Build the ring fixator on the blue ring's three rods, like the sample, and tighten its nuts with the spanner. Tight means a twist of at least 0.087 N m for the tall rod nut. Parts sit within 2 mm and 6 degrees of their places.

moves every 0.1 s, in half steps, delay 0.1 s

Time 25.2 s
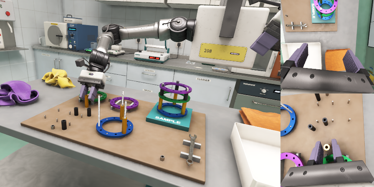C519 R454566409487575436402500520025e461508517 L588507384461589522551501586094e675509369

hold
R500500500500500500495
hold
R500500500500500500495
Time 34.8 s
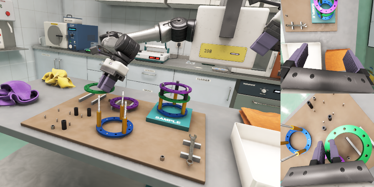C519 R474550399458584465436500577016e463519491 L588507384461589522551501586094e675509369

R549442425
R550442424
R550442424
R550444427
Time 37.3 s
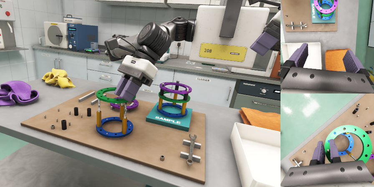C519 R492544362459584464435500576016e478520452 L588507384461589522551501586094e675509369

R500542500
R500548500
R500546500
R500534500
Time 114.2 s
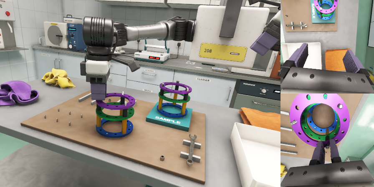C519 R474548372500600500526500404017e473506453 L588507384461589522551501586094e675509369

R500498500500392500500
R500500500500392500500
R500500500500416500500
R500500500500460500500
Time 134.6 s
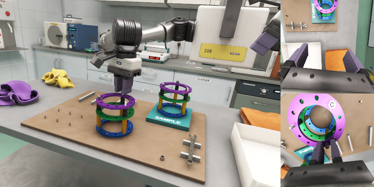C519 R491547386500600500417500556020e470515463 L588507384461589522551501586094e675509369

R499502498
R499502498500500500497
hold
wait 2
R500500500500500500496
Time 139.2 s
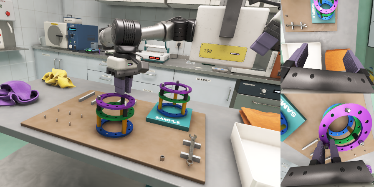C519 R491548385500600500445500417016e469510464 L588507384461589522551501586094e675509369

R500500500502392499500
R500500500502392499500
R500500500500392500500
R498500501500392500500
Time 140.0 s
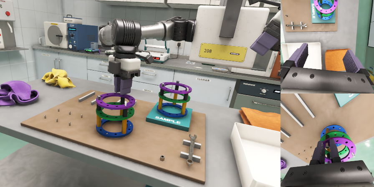C519 R491548385500600500585500448016e468507464 L588507384461589522551501586094e675509369

R500498500502438499500
R500500500500476500500
hold
hold
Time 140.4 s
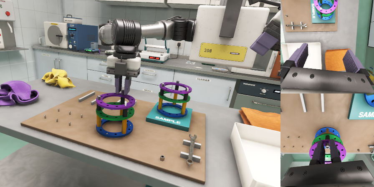C519 R491547385500600500599500484016e468506464 L588507384461589522551501586094e675509370

R500500500500500500500
R501500502500498500497
hold
hold
R500500500500500500496
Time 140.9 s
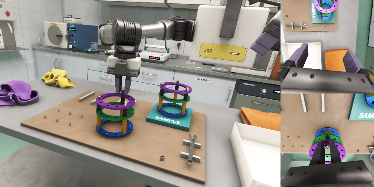C519 R491548386500600500599500485016e468506464 L588507384461589522551501586094e675509369

hold
R500500500500500500497
hold
R500500500500500500497
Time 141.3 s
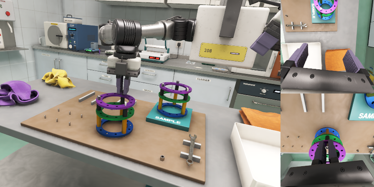C519 R491548386500600500599500485010e468506464 L588507384461589522551501586094e675509369

hold
hold
R500500500500508500500
R500500500500546500500
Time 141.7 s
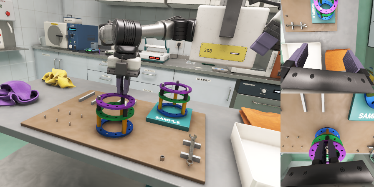C519 R491548386500600500599500485009e468506464 L588507384461589522551501586094e675509369

R500500500500584500500
R500500500500604500500
R500500500500608500500
R500500500500608500500
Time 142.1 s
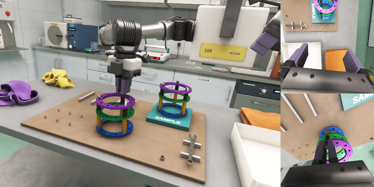C519 R491548386500600500571500430009e468508464 L588507384461589522551501586094e675509369

R500500500500608500500
R500500500500608500500
R500500500501608502500
R500500500501608502500
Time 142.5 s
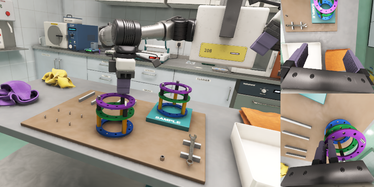C519 R491548386501600500499500400009e468509464 L588507384461589522551501586094e675509369

R500500500498608501500
R498500501498608501500
R498500501500608500500e500502500
R500500500500608500500
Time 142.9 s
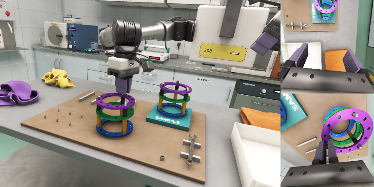C519 R491548386500600500427500431009e469510464 L588507384461589522551501586094e675509369

R500500500501608502500
R500500500501608502500
R500500500500608500500
R500500500500608500500
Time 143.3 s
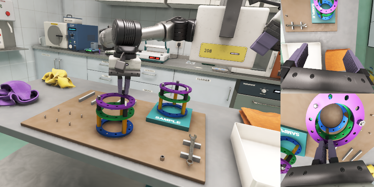C519 R491548386500600500400500505009e469512464 L588506384461589522551501586094e675509369

R500500500500608500500
R500500500499608503500
R500500500501608502500
R500500500500608500500
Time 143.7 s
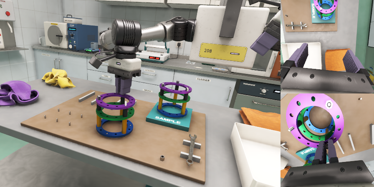C519 R491548386500600500434500575009e470514463 L588507384461589522551501586094e675509369

R500500500500608500500e500502500
R500500500500608500500
R500500500500608500500
R500500500501608502500
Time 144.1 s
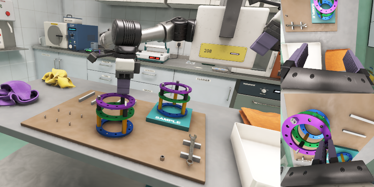C519 R491548386500600500509500600009e470515463 L588507384461589522551501586094e675509369

R500500500501602502508
R500500500500564500500
hold
hold
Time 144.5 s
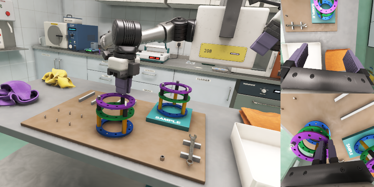C519 R491548386500600501562499578009e470517463 L588506384461589522551501586094e675509369

R500500500500500500500
hold
R500500500500492500500
R500500500500456500500
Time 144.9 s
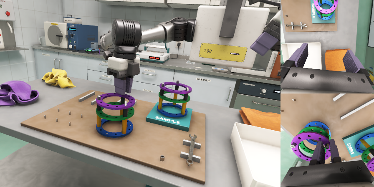C519 R491548386500600501562499578017e470517463 L588507384461589522551501586094e675509369

R498500501500416500500
R498500501500396500500
R500498500500392500500
R502500499500390500500
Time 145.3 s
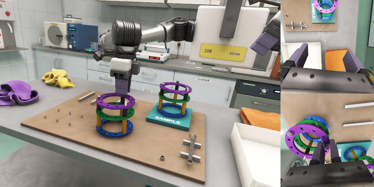C519 R491548386500600501506499600017e470515463 L588507384461589522551501586094e675509369

R500500500500392500500
R500500500499392498500
R500500500499392498500
R500500500500392500500
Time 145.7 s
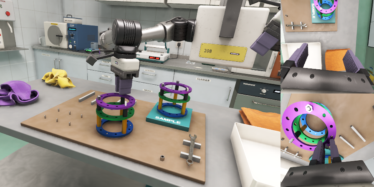C519 R491548386500600500431500573017e469513464 L588507384461589522551501586094e675509369

R500500500500392500500
R500500500500392500500
R500500500500392500500
R500498500500392500500
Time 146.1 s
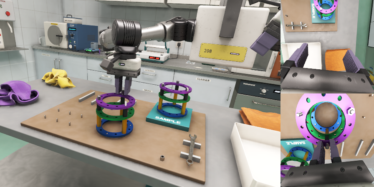C519 R491548386500600500400500501017e469511464 L588507384461589522551501586094e675509369

R500500500502392499500
R500500500502392499500
R500500500500392500500
R500500500500392500500
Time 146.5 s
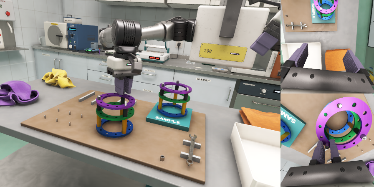C519 R491548386500600501430500429017e469510464 L588507384461589522551501586094e675509369

R500500500500392500500
R499500498500392500500
R500500500500392500500
R500500500502392499500
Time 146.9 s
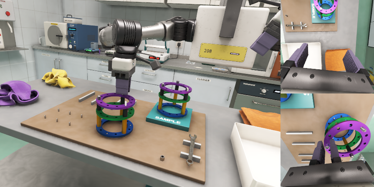C519 R491548386500600500503500400017e468509464 L588507384461589522551501586094e675509369

R500500500502392499500
R500500500499392498500
R500500500499392498500
R498500501500392500500e498488501
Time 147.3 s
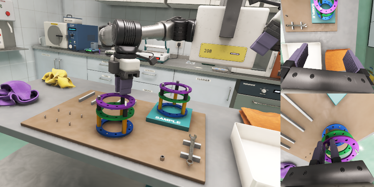C519 R491548386500600500574500433017e468508464 L588506384461589522551501586094e675509369

R500500500500400500500
R500500500500436500500
hold
hold
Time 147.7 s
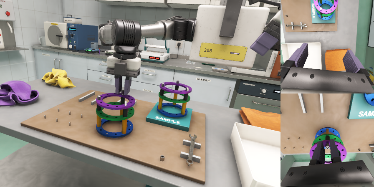C519 R491548386500600500599500485017e468506464 L588507384461589522551501586094e675509370

hold
R500498500500500500497
R500500500500500500496
R500500500
hold
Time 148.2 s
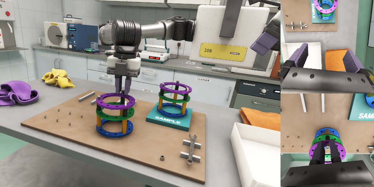C519 R491548386500600500599500485013e468506464 L588507384461589522551501586094e675509370

R500500500500500500497
hold
R500500500500500500497
hold
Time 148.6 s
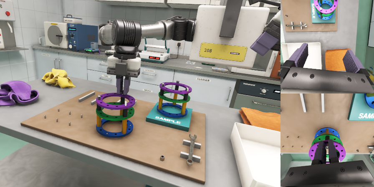C519 R491548386500600500599500485010e468506464 L588507384461589522551501586094e675509370

hold
hold
R499500498500524500500
R499500498500566500500
R500500500500598500500
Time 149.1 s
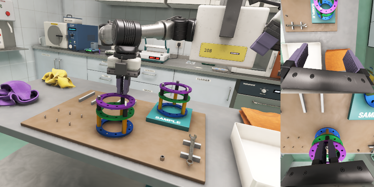C519 R491548386500600500596500472009e468507464 L588507384461589522551501586094e675509369

R500500500500608500500
R498500501500608500500
R498500501500608500500
R500500500501608502500
